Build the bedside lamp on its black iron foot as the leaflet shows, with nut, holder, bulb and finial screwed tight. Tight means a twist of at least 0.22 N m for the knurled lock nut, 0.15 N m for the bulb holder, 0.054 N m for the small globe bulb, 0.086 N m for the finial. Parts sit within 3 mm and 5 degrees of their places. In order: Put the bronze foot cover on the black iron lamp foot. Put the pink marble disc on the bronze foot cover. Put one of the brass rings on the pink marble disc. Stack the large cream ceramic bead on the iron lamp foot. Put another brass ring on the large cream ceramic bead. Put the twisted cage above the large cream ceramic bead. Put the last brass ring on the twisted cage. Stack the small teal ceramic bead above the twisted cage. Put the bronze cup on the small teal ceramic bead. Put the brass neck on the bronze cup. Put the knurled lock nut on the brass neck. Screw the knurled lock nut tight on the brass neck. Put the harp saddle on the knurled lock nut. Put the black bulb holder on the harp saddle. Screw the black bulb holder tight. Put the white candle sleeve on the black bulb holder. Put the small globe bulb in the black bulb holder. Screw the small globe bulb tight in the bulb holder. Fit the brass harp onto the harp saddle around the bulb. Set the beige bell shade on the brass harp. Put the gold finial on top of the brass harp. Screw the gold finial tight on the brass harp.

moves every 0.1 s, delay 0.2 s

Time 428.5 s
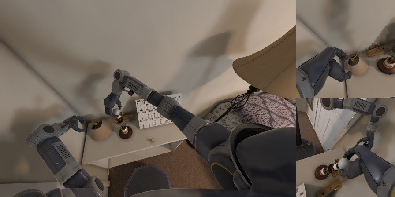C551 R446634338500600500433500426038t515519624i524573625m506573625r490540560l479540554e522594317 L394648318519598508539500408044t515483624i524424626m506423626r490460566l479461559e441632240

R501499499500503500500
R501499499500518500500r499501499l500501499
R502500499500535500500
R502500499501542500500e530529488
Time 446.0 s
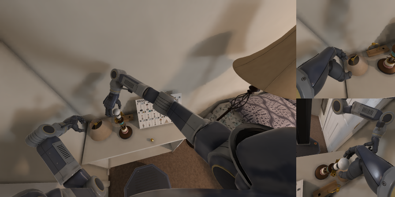C551 R446635338500600500449500414052t515513625i524580625m506581625r490540566l479539560e517587318 L394648318519598508539500408044t515483624i524424626m506423626r490460566l479461559e441632240

hold
Rt500504500i500496500m500496500
Rt500505500i500495500m500495500
Ri500495500m500495500
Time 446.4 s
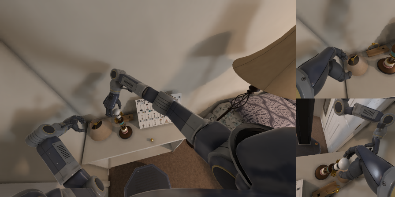C551 R446635338500600500450500413052t515513625i524580625m506581625r490540566l479539560e516587318 L394648318519598508539500408044t515483624i524424626m506423626r490460566l479461559e441632240

Rt500505500i500495500m500495500
Rt500505500i500495500m500495500
Ri500495500m500495500
Rt500502500i500499500m500499500
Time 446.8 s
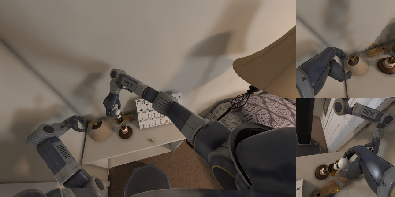C551 R446635338500600500450500413042t515517625i524574625m506575625r490540566l479539560e517587318 L394648318519598508539500408044t515483624i524424626m506423626r490460566l479461559e441632240

Rt501506499i499497500m500498499r500500499l500501499
Rt501511498i499496499m500496498r500500497l500500497
Rt501513497i499494498m500494498l501500497
Rr500500497l501500497
Rt501513498i500492499m500493499r500500497l501501497
Rt501512498m500493498r500500497
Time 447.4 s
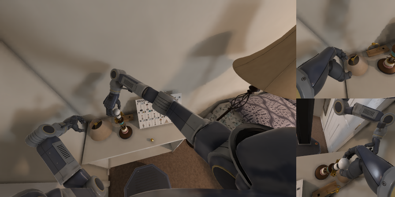C551 R446635338500600500450500413038t515520625i524573625m506573625r490540564l479539557e517587318 L394648318519598508539500408044t515483624i524424626m506423626r490460566l479461559e441632240

Rr500500497l500500498
Rt501513498i499493499r500500497l500500498
hold
hold
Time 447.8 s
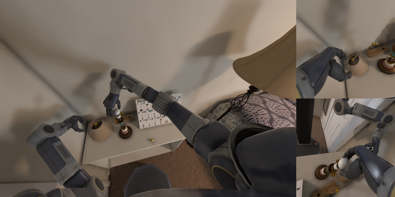C551 R446635338500600500450500413038t515519624i524572626m506572625r490540560l479540554e517587318 L394648318519598508539500408044t515483624i524424626m506423626r490460566l479461559e441632240

Rr500501498l500501498
R502499499500503500500
R502499499500517500500
R502499499500532500500r499501499l500501499e533526499
R502499499500538500500
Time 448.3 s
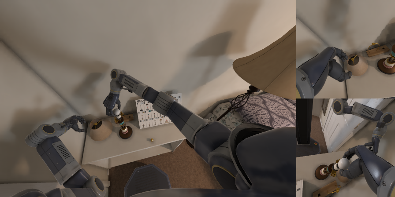C551 R446635338500600500448500414038t515519625i524572626m506572625r491541557l479540552e517588318 L394648318519598508539500408044t515483624i524424626m506423626r490460566l479461559e441632240

R502499499500539500500
R501499499501540500500r500502499
R501500499501540500500
R501500499500540500500
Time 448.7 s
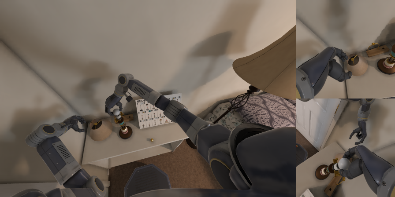C551 R446635338501600500409500459038t514520625i524572626m506573625r490541556l478541551e531600315 L394648318519598508539500408044t515483624i524424626m506423626r490460566l479461559e441632240

R501499499500538500500
R501499499500529500500e507510492
R501499499500519500500
R501499500500514500500
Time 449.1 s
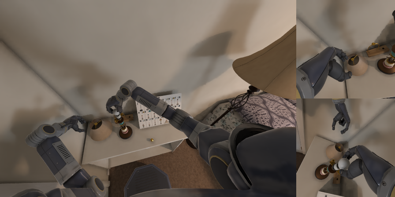C551 R446635338500600500401500510038t515520625i524572626m506573625r490543556l478541551e538610309 L393648318519598508539500408044t515483624i524424626m506423626r490460566l479461559e441632240

R501499499500512500500
R501499499501508500500
hold
hold
